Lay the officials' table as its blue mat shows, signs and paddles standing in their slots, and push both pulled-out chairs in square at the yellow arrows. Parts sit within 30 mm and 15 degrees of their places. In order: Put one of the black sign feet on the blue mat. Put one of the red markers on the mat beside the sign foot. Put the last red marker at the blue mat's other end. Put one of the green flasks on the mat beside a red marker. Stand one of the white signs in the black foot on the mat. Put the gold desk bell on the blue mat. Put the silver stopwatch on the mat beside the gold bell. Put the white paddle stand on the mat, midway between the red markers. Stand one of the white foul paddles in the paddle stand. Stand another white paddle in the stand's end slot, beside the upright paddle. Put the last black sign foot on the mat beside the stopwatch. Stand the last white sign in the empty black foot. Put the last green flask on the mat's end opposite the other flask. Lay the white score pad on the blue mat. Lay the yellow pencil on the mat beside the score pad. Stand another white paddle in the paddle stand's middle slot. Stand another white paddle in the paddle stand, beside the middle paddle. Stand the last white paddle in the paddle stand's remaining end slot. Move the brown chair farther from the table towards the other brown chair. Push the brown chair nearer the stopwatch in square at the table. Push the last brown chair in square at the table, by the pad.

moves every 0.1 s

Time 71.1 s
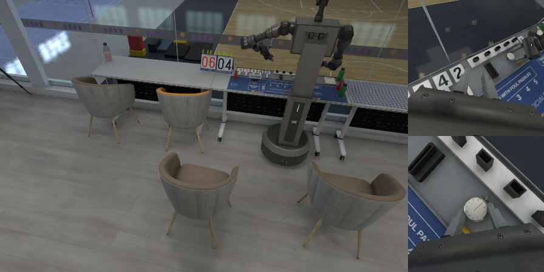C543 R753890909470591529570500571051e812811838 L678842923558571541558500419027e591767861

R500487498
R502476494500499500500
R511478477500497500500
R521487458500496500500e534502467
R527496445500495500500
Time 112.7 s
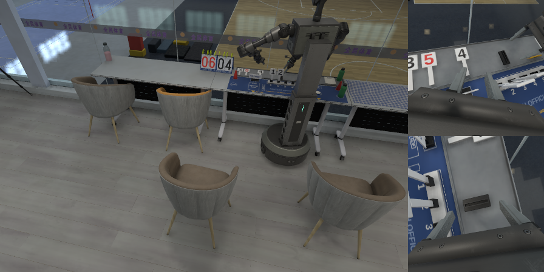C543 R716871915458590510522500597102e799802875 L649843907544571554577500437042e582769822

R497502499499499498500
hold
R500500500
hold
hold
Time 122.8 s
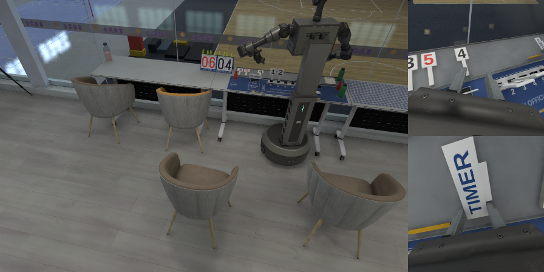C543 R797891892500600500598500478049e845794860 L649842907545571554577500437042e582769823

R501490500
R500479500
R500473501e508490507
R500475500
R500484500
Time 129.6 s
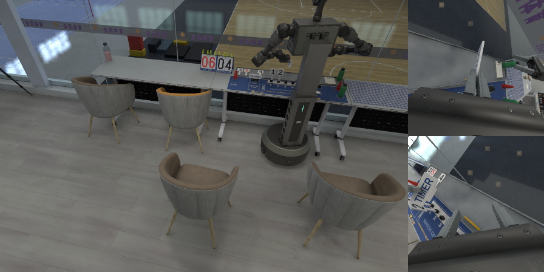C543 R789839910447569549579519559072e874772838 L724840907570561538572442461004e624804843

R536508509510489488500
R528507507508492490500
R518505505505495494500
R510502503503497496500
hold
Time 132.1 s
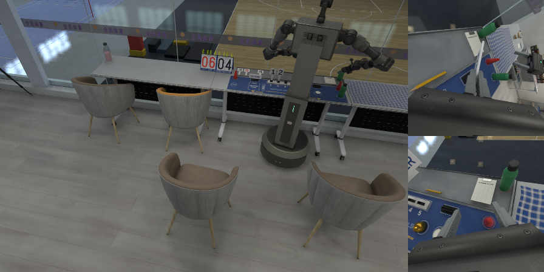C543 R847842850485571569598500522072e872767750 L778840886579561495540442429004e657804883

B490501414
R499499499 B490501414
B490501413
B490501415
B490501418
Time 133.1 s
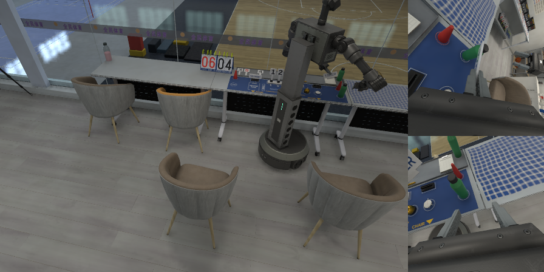C543 R851842769525571566594500465072e816767671 L813840837564561453495442419004e711804901

B494501446
L499500501 B495501453
B495500460
R500500502 B496500467
B497500474
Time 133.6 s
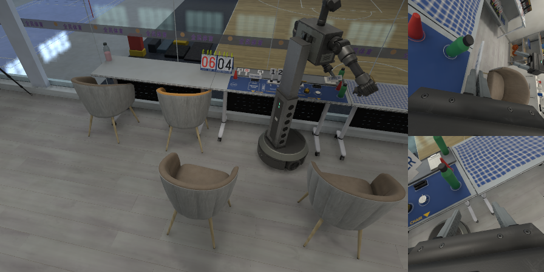C543 R845842750534571562588500452072e793767656 L816840823556561444483442420004e727804900

L500500501 B498500482
R501500501 L500500502 B499500491
hold
hold
L500500500
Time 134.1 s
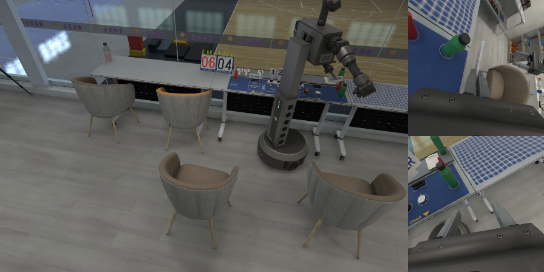C543 R843842746536571561586500449072e788767653 L817840820554561442480442421004e730804900

hold
hold
hold
hold
L498501501
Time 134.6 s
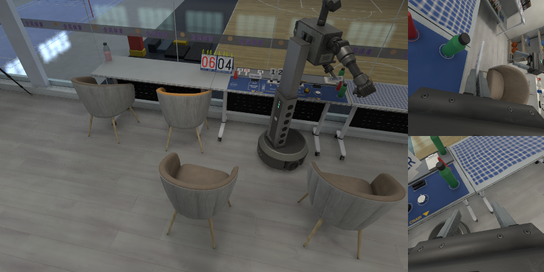C543 R843842746536571561586500449072e788767654 L817840820554561442481442421004e730804900

L489505503503500501500
L477511506508501502500
L463518511513502503500
L455523516516502503500
L457527525518502504500
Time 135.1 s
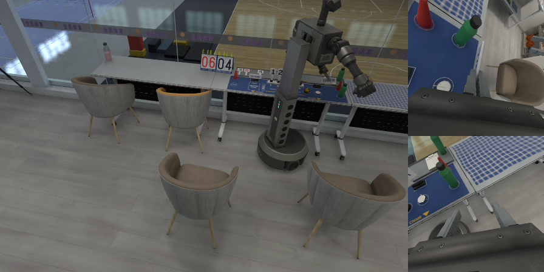C543 R843842746536571561586500449072e788767654 L802848825551572453481456412004e722804903

L466528533519502504500
L477528542520502505500
L486527548520502505500
L497526553519502505500
L506524554517502504500
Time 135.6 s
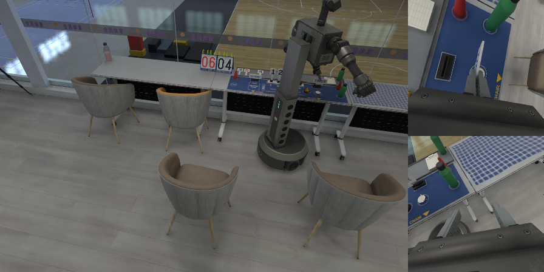C543 R843842746536571561586500449072e788767654 L794861847544587477479485403004e716800909

L513522555516501504500
L515521550514501504500
L512521535509501503500e512495505
L506521518505500501500e505499501
L501515505
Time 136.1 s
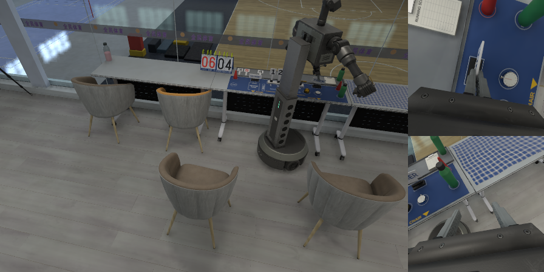C543 R843842746536571560586500449072e788767654 L800871864539591491478500402004e721797913

L500507500
L500501500
hold
hold
hold
L500501499
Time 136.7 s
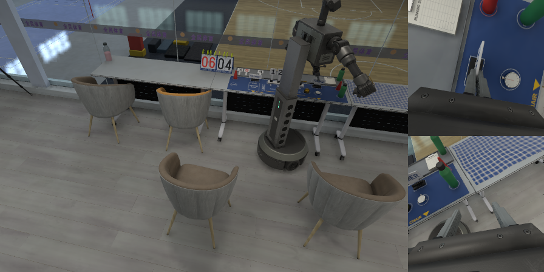C543 R843842746536571561586500449072e788767654 L800873864540591492479500402004e721797912

L499503499
L499505499
L500505499
L501505499
L503503499
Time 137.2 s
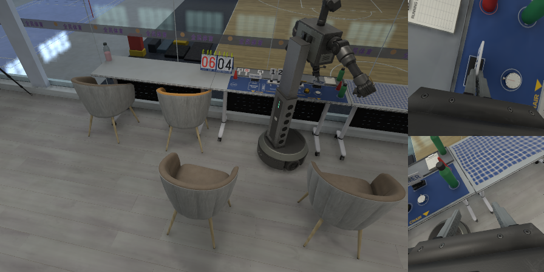C543 R843842746536571561586500449072e788767654 L800875864540591492479500402004e721798912

L504502499499501500500
L503501499499501498500
L500502500499500496500
L498503501499500494500
L498503501499500494500
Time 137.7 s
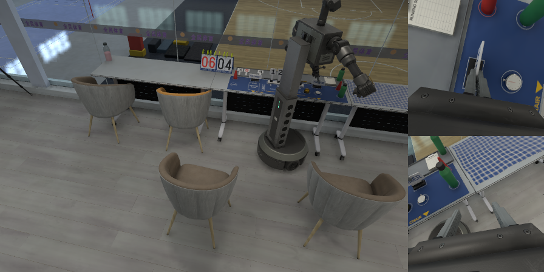C543 R843842746536571561586500449072e788767654 L800876864545589490478500402004e719798912

L498503501499500494500
L498504500
L498505501
L500504500
hold
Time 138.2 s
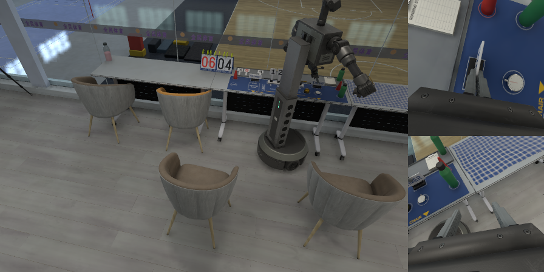C543 R843842746536571561586500449072e788767654 L800878864548587489478500402004e716798911

hold
hold
L499500500500500500523
hold
hold
hold
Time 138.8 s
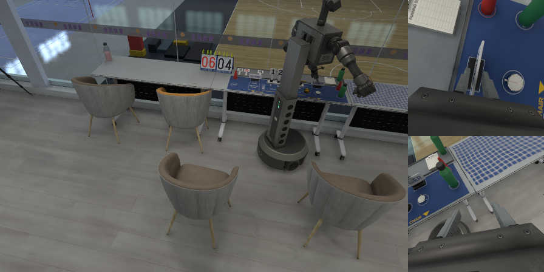C543 R843842746536571561586500449072e788767654 L800878864548587489478500402027e716798911

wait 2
L501493500
L501480500500500499500
L511470502499497497540
L527467504498493493540
L544471510498491491540
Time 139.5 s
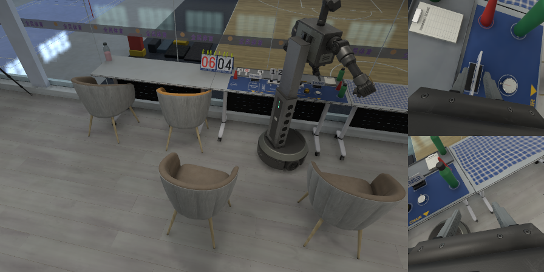C543 R843842746536571561586500449072e788767654 L804868864552585490482500402042e717797913

L553477518499491491537e524500498
L556483526500493493500
L556486530500494494500
L555487531499494494500
L554488532499494494500
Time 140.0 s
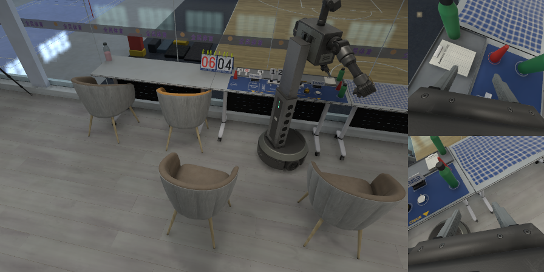C543 R843842746536571561586500449072e788767654 L831860876563577496494500400079e730796912

L553489532500495495500
L553490533500496496500
L553490534500496496500e538490496
L552491535500496496500e540488495
L547492532501497496500e537488494
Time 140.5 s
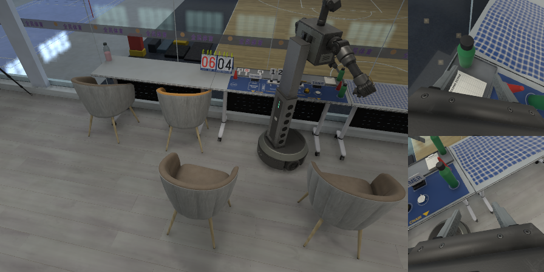C543 R843842746536571561586500449072e788767654 L857855892569572501502499400079e747793909

L538494526501498497500
L525496517500498498500
L512497508
L503499503
hold
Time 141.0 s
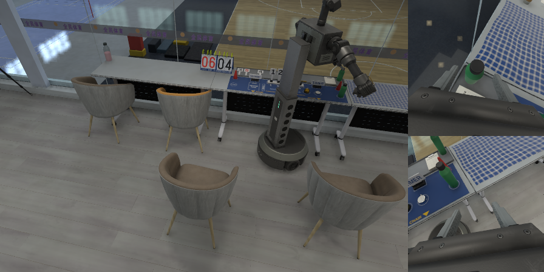C543 R843842746536571561586500449072e788767654 L868853900571570503504499400079e757790907

L500500500
hold
hold
L508503500501500500500
L516508501501500501500
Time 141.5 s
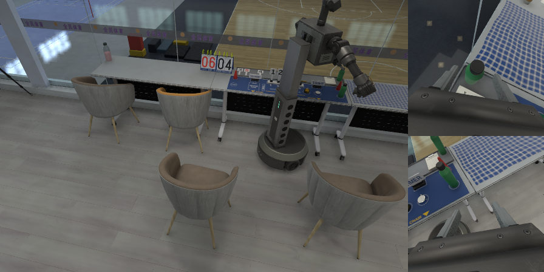C543 R843842746536571561586500449072e788767654 L869853900571570503504500400079e758790906

L515522501
L507533501
L500534500
L499523500500500500462
L499512500
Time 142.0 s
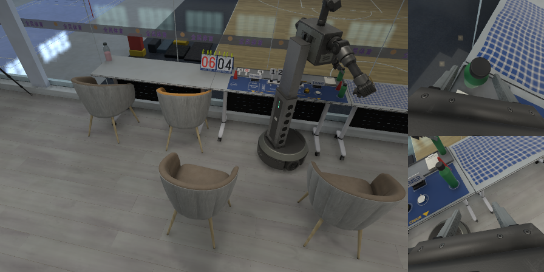C543 R843842746536571561586500449072e788767654 L873866900570571503504500400079e766790897

L499506500
hold
hold
hold
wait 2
L500500501
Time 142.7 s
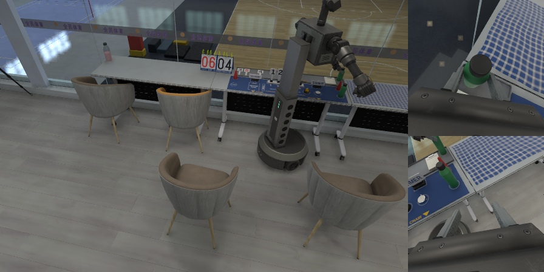C543 R843842746536571561586500449072e788767654 L873867900571571503504500400054e767790896

L500491501
L498480498
L492470487499500500500
L482467474497500500500
L473468467497500500500e469506519
